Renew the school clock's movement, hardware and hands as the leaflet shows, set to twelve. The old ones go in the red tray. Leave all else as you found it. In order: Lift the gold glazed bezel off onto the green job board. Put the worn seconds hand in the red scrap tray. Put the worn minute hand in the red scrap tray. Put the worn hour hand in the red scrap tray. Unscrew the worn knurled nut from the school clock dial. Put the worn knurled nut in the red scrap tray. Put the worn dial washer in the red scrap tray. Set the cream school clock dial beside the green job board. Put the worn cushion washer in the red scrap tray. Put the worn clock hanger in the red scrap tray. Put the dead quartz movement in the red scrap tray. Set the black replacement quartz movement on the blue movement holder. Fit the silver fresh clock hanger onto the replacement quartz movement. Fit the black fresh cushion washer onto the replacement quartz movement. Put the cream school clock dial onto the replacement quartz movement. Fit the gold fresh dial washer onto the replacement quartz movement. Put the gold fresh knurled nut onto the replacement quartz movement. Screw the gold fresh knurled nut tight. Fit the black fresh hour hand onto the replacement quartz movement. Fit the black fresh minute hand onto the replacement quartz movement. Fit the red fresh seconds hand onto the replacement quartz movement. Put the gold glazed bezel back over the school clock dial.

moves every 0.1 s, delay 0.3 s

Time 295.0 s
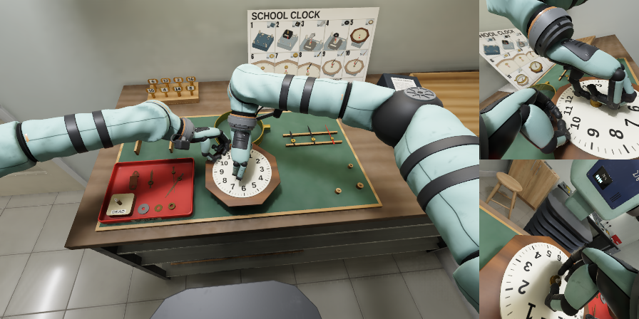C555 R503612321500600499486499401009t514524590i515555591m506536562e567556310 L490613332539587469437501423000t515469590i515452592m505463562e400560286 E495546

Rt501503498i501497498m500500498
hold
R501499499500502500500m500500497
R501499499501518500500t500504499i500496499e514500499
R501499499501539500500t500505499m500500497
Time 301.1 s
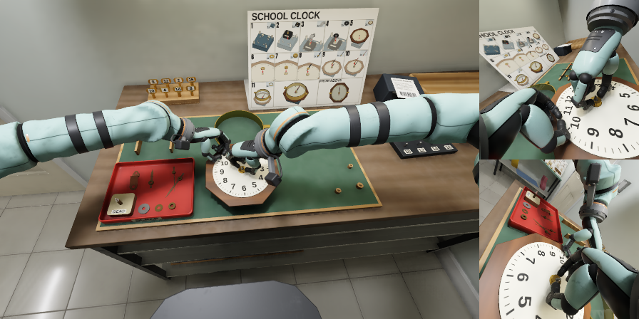C555 R503612322501600500413501550005t514526590i515552591m505537558e594551303 L490613332539587469437501423000t515469590i516452591m505463562e400560286 E495546

R501500499501551499500t500502499i500497499
R501500499502533499500t500501500i500499500
Rt499500500i500501500
R501500499500501499500t500499500i500502500
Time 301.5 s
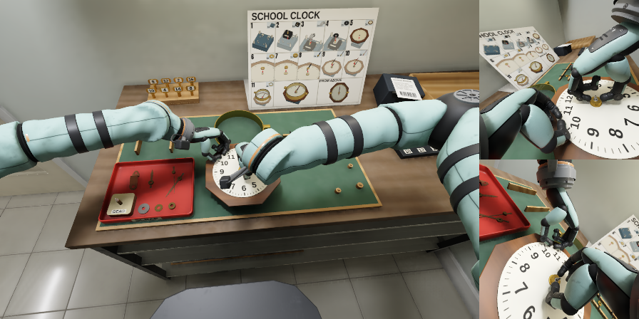C555 R504612322499600500484500599005t515526590i515551591m505537558e581555308 L490613332539587469437501423000t514469590i516452591m505463562e400560286 E495546

R501500499500497500500t500498500i500503500 Lt500501500
R500500500500481500500
R500499500500461500500 Lt500501501
R500498500500450500500e544505485 Lt500501501
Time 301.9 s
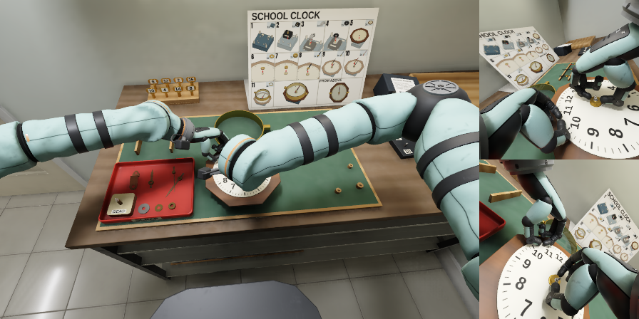C555 R504612322500600501512499599006t514526590i515552591m505537558e573553310 L490613332539587469437501423000t514469590i516452591m505463562e400560286 E495546

R500498499500448500500
R500498499500447501500
R499498500500447501500i499501500m500500502
R499498500500449501500
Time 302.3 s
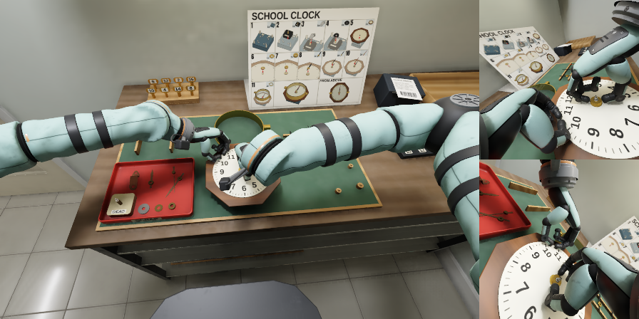C555 R504612322501600500464500593009t514524590i515554591m505537558e586556306 L490613332539587469437501423000t515469590i516452591m505463562e399560286 E495546

R499498500499452501500m500500502
R499498500499452501500m500500502
R498497500499450501500
R498497499499448501500
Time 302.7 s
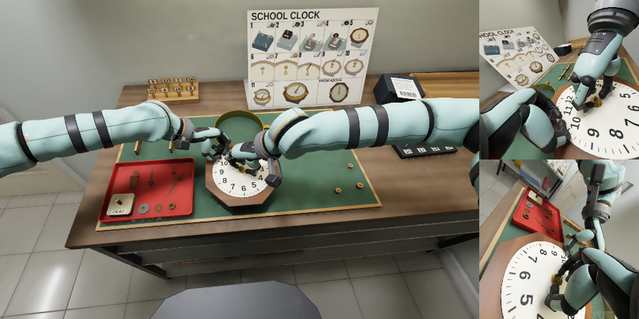C555 R503613322501600501408501539009t514524590i515555591m505536559e595551302 L490613332539587469437501423000t515469590i516452591m505463562e399560286 E495546

R498498497499447501500m500500501 Lt499500500
R498498497499447501500m500500501
R499498497499448500500m500500501
R499498497499448500500
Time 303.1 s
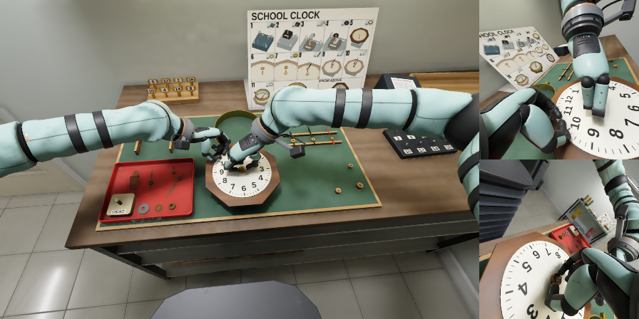C555 R503612322501600501406501466009t514524590i514555591m505536561e589553305 L490613332539587469437501423000t515469590i516452591m505463562e399560286 E495546

R499498497500448500500
R500498498500462499500t500505501i500496501
R500498499500484499500t500500501
Rt500499500i501495500
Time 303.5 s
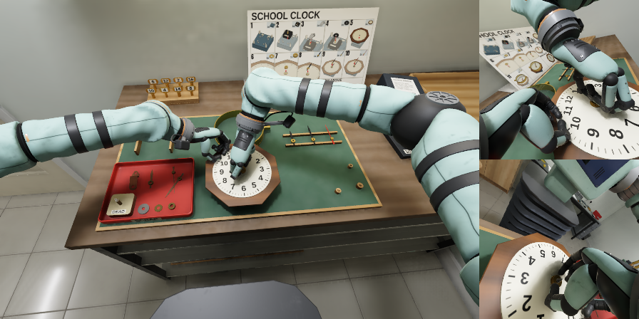C555 R503612321499600499459499409009t514524590i514555591m505536562e572557309 L490613332539587469437501423000t515469590i516452591m505463562e399560286 E495546

Rt500499499i500499499
Rt500504498i500497498
Ri500497498m500500498
hold
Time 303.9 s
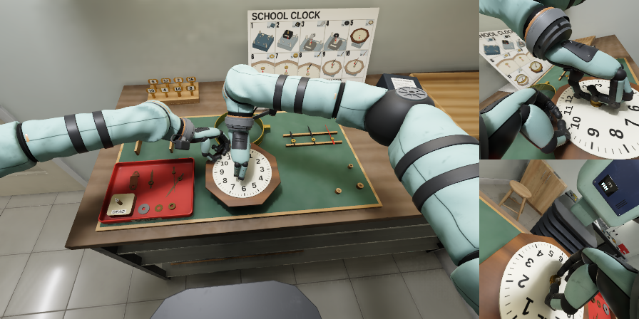C555 R503612321500600499491499400007t515524591i515552592m505536562e564556310 L490613332539587469437501423000t515469590i516452591m505463562e400560286 E495546

R500499499500514500500m500500498e509498499
R500499499500535500500m500500498
R501499499500548500500
R501499500500552500500
R501499500500552501500
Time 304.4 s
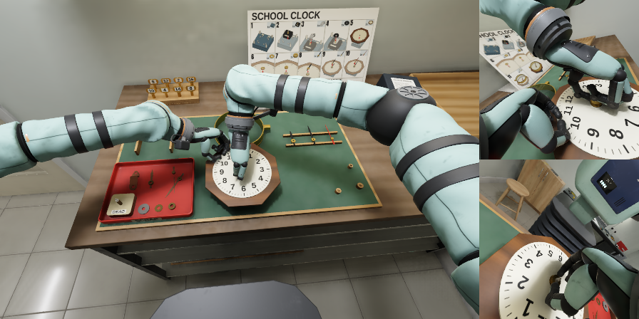C555 R503612321500600499482499402006t514525590i515551591m505536560e566556310 L490613332539587469437501423000t515469590i516452591m505463562e400560286 E495546

R501499500501553501500e538491488
R501499500501552501500
R501500500500551501500
R501500500500549501500
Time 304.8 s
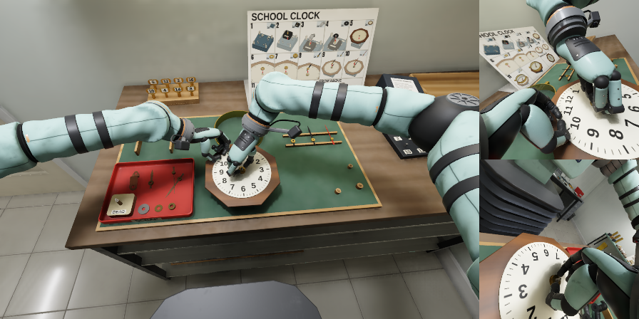C555 R502612322500600500420500441006t514525590i515551591m505536558e584556307 L490613332539587469437501423000t514469590i516452591m505463562e399560286 E495546

R501500498500546501500e508497496
R501500498500546501500e504518497
R501500499500549501500
R501499499501552501500
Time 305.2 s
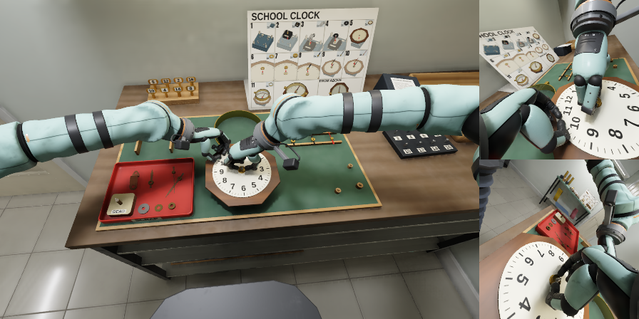C555 R503612322501600500401501514006t514526590i515552591m505536558e593547304 L490613332539587469437501423000t514469590i516452591m505463562e399560286 E495546

R501499499501553500500
R500499499501553500500
R500499499501553499500
R500499499502546499500i500498500 Lt500500501
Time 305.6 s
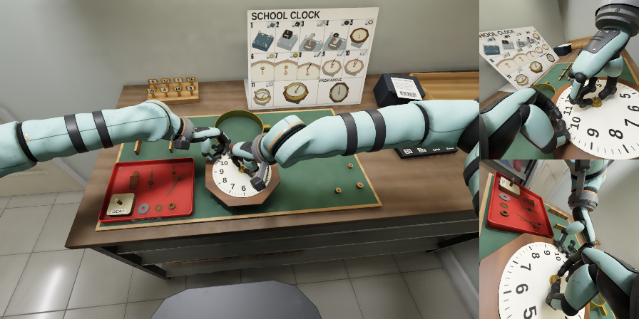C555 R503612322500600499436500577006t514526590i515552591m505536558e592553304 L490613332539587469437501423000t514469590i516452591m505463562e399560286 E495546

R500499499502524499500t500501500i500499500
Rt500499500i500501500
R501500499500499499500t500498500i500502500
R501500499500492499500
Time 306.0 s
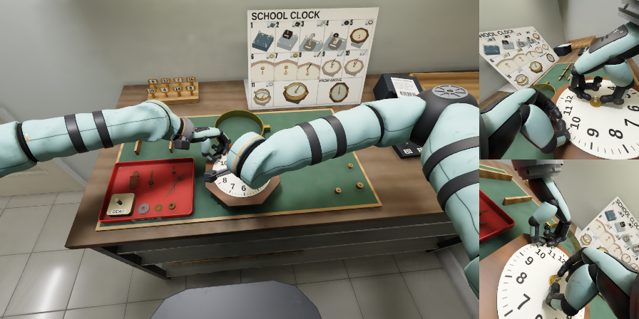C555 R504612322499600500507500600006t514526590i515551591m505536558e575554310 L490613332539587469437501423000t515469590i516452591m505463562e400560286 E495546

R501499500500473500500e526508492
R500498500500456500500i499501500
R500498499500448500500i499502500m500500502
R500499500500447501500
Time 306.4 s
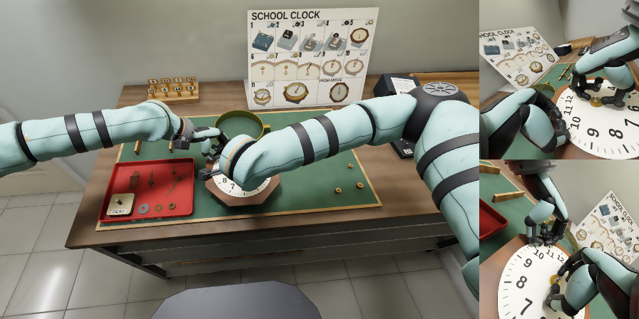C555 R504612322500600501507499600008t514524590i515553591m505536558e574554310 L490613332539587469437501423000t515468590i516452591m505463562e399560286 E495546

R500499500500447501500m500500503
R499498499499448501500
R499498499499450501500 Lt500501500
R499497501500452501500m500501501
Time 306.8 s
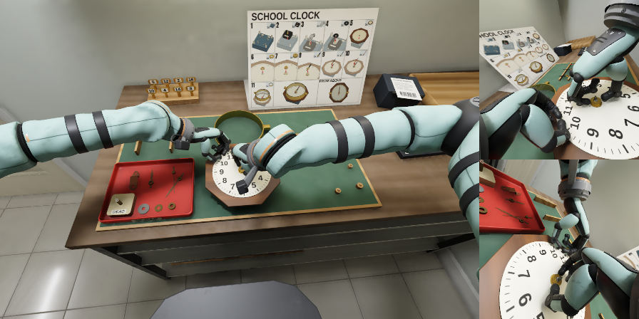C555 R503613322501600500439500579009t514524590i515555591m505536560e591555304 L490613332539587469437501423000t515468590i516452591m505463562e399560286 E495546

R499497501500451501500
R498497499499449501500
R498497497498448501500 Lt499501500
R498498497498448501500t501500501
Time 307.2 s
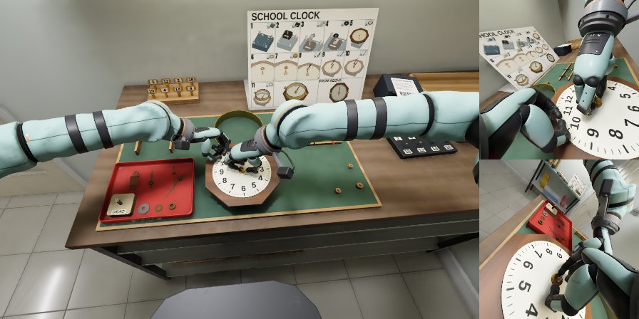C555 R503613322501600501401501515010t514524590i514555591m505536562e594549303 L490613332539587469437501423000t515469590i516452591m505463562e399560286 E495546

R498498497499448501500
R499498497500447500500
R499498497500447499500
R499498498500452499500t500503500i500498501 Lt499501501
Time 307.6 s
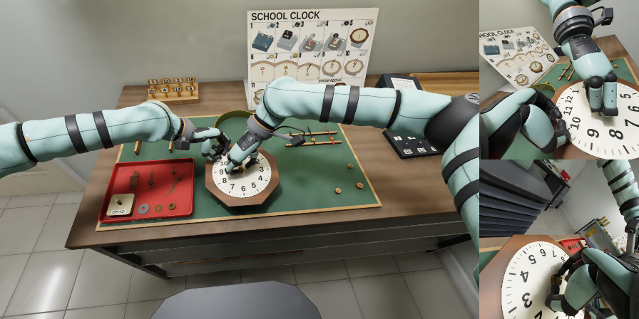C555 R503613322500600500419500441010t514524590i514555591m505537562e584556306 L490613332539587469437501423000t515469590i516452591m505463562e399560286 E495546

R500498498500471499500t500505500i501496501 Li499500501
R500498498500491499500t500500499i501495500
R501498499500500499500i501495500
R501499499500502500500t500501499i500498499
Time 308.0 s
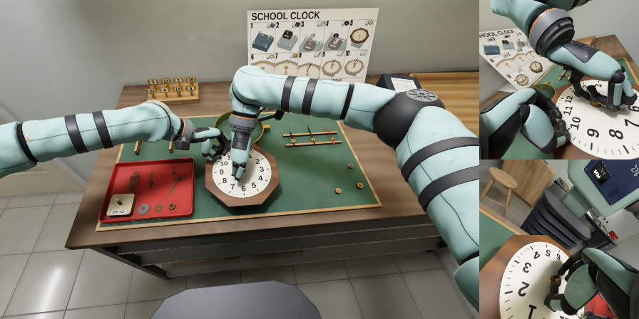C555 R503613321499600499483499401010t515524591i514555591m505537562e566557310 L490613332539587469437501423000t515469590i516452591m505463562e400560286 E495546

R501499499501502500500t500504499i500498498m500500498e500497501
R501499499501506500500t500505499i500497498m500500497
R500499499500524500500 Li500500499
R500499500500542500500m500500497 Lt500500501
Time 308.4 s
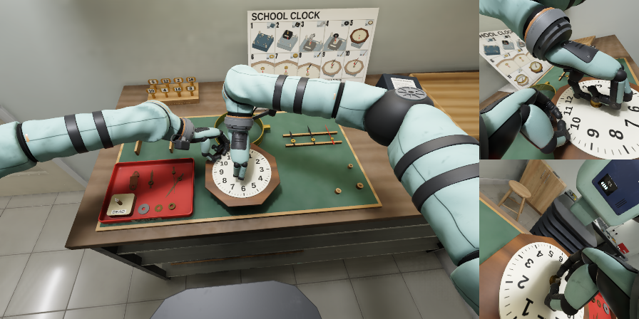C555 R503612321500600499490499401007t515524590i515551592m505537562e564557311 L490613332539587469437501423000t514469590i515452592m505463562e399560286 E495546

R501499500500549500500 Lt501500500
R501499500500551501500m500500497
R501499500500552501500e539494488
R502500500500552501500m500500499
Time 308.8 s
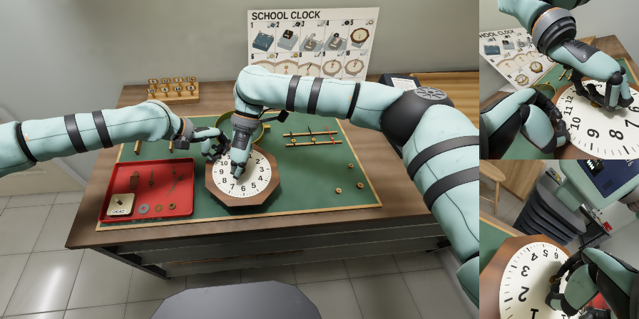C555 R503612321500600500456500410006t514525590i515551591m505537559e573556309 L490613332539587469437501423000t514469590i515452591m505463562e400560286 E495546

R502500501500551501500m500500501 Lt499500500
R502500500500550501500
R502500499500547501500
R501500498500545501500e506507496
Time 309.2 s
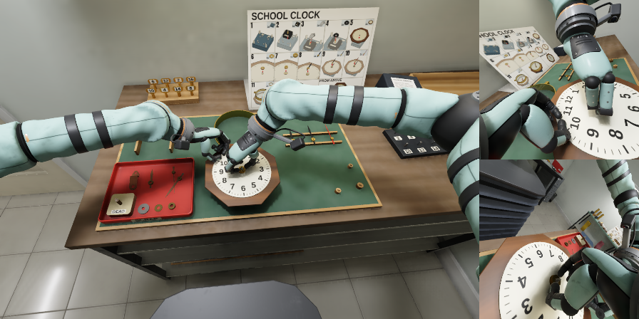C555 R503612322501600500405501468006t514526590i515551591m505537556e589553305 L490613332539587469437501423000t515469590i515452591m505463562e399560286 E495546

R501500498500547500500
R501500499501550500500
R501500499502552501500
R501500499501552501500
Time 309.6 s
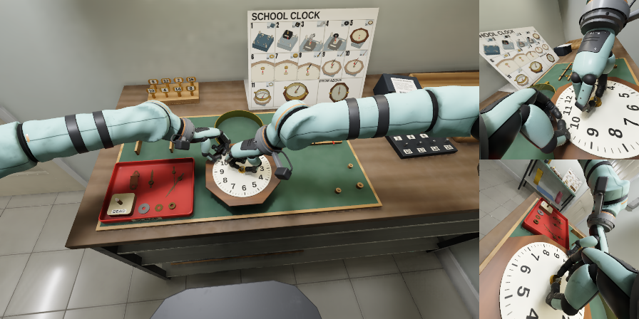C555 R503612322500600500408500538006t514526590i515552591m505537557e595548303 L490613332539587469437501423000t515469590i515452591m505463562e400560286 E495546

R501500499501552500500
R501500499501552499500
R501499499501537499500t500501500i500498500
Rt499500500i500501500
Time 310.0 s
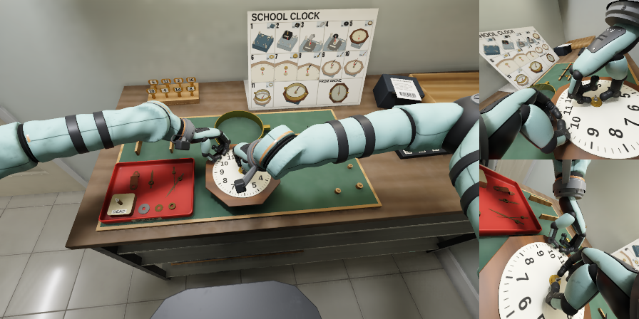C555 R504612322499600500461500592006t515526590i515552591m505537557e587555306 L490613332539587469437501423000t515469590i515452591m505463562e400560286 E495546

R501500499t500499500 Lt499501501
R501500499500499499500t500498500i500503500
R500499499500485499500
R500499500500464500500e534510490 Lt500501501
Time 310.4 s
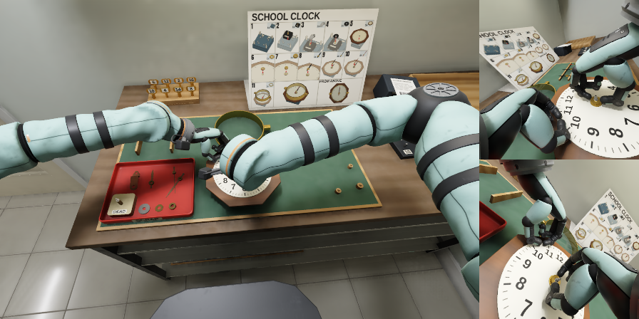C555 R504612322500600501512499599006t514526590i515551591m505537557e574554310 L490613332539587469437501423000t515468590i515452591m505463562e400560286 E495546

R500499500500451501500i500501500m500500502
R500498500500448501500m500500503
R500498499500448501500m500500504
R500499499500447501500
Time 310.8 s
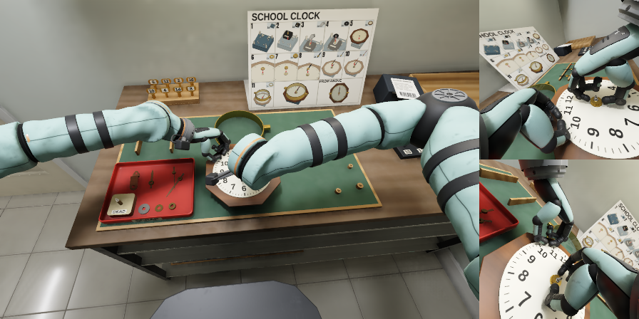C555 R504613322501600500486500599009t514524590i515554591m505537557e580556308 L490613332539587469437501423000t515469590i515452591m505463562e400560286 E495546

R499498499500448501500m500500502
R499497500500451501500
R499497501500452501500
R498497501500450501500
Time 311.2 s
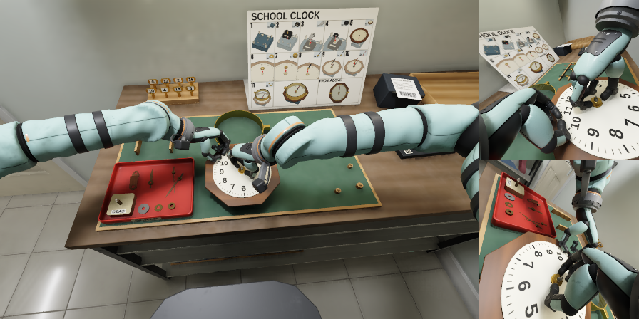C555 R503613322501600500420501559010t514524590i515555591m505537561e594554302 L490613332539587469437501423000t515469590i515452591m505463562e399560286 E495546

R498498499499448501500
R498498497498448501500
R498498497499447501500
R499497497499447501500
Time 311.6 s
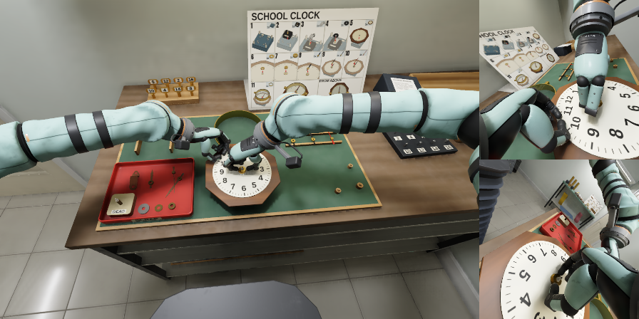C555 R503613322501600501401501489010t514524590i515555591m505537562e592551304 L490613332539587469437501423000t515469590i515452591m505463562e399560286 E495546

R499498497499448500500
R499498498500448499500e451495510
R500498498501457499500i500495500
hold
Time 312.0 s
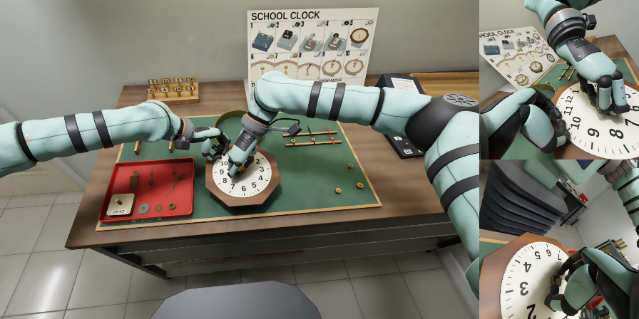C555 R503612321499600499439499421010t514524590i515555591m505537562e578557308 L490613332539587469437501423000t515469590i515452591m505463562e399560286 E495546

Ri500495500
Rt500502500i500500499
Rt500505498i500498498m500500499
Rm500500498
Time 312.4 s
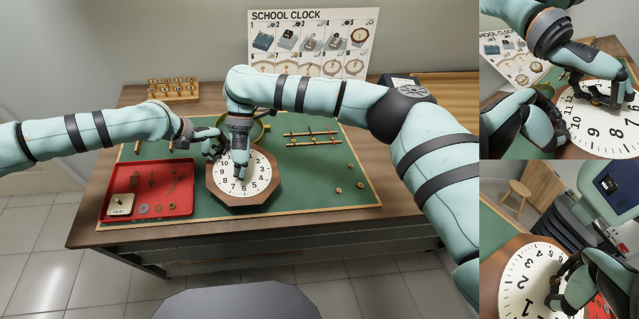C555 R503612321500600499491499400008t515523590i515552592m505537562e565556311 L490613332539587469437501423000t515469590i515452591m505463562e400560286 E495546

Ri500497499m500500497
R500498499500501500500
R500499499500515500500m500500498
R500499499500533500500
R500499499500542501500t500504499
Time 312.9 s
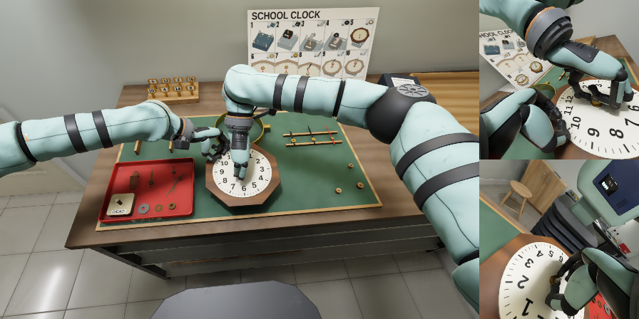C555 R503612321500600500491500400007t514525590i515551591m505537560e564555311 L490613332539587469437501423000t515469590i515452591m505463562e399560286 E495546

R500499499500544501500e536501492
R501499499500544500500
R501499499500544500500
R500500500500544501500
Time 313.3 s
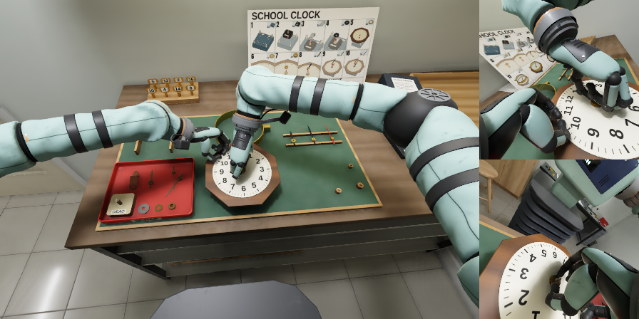C555 R502612321500600500452500413006t514525590i515551591m505537558e574557309 L490613332539587469437501423000t515469590i515452591m505463562e399560286 E495546

R501500500500545501500
R501500499501545500500 Lt499502501
R501500499501544500500
R501500498500537502500
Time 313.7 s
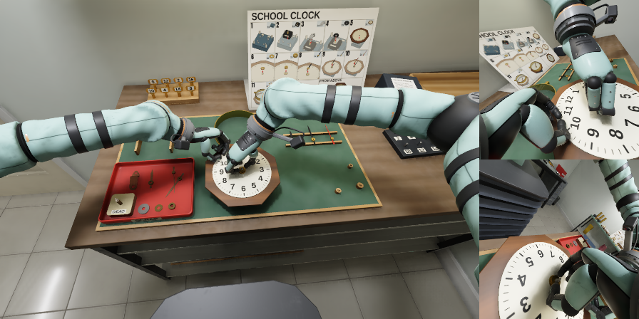C555 R502612322500600500408500462006t513525590i515551591m505537558e588554305 L490613332539587469437501423000t515469590i515452591m505463562e399560286 E495546

R501500498500529502500
R500500499500525500500t503504499i501496498m500500499
R500500499500525500500
R500500499500525500500t503505498i501495497m500500498
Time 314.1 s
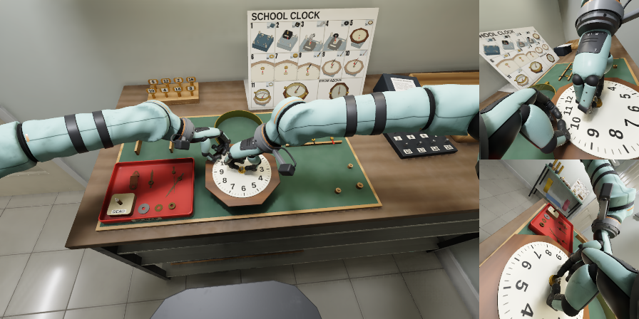C555 R503612322500600500403500524006t513526590i515551591m505537558e594547303 L490613332539587469437501423000t515469590i515452591m505463562e399560286 E495546

R500499499501525500500
R500499499501525500500t503507497i501493497m500500498
R500499499501525500500
R500500499501525500500t503508497i501492497m500501498 Lt500501500
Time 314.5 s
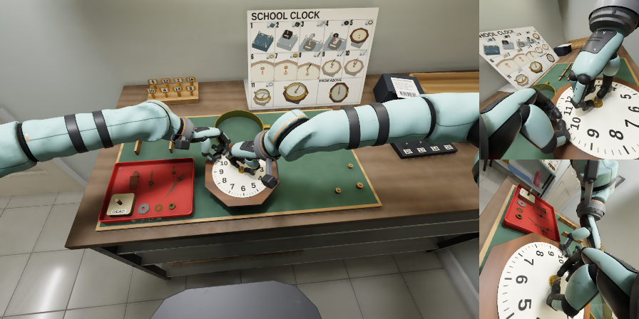C555 R503612322499600500419500559006t513525590i515551591m505537557e594550303 L490613332539587469437501423000t514469590i515452591m505463562e399560286 E495546

R500500498500524500500t503509496i501492496
R500500498500524499500
R500500499500525499500e477498509
R500499499500525499500
